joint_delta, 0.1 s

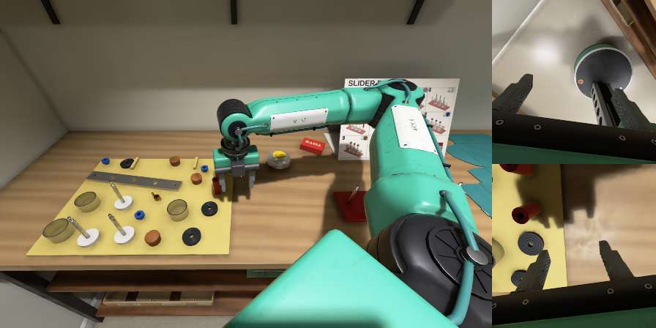R joints 97 63 -95 128 -87 89 -87, 450 -271 96, 0 0 -100, -47 -88 0, 68. L joints 7 122 23 126 133 -93 42, 351 352 328, 0 0 -100, 0 -100 0, 110. Torso joints 609. Base. Head -37 42. Camera 120 -51 528, 59 -45 -67, -61 -80 0

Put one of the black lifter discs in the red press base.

R480424503469487485525500 L501500500500500499500500 B500500500 E501500
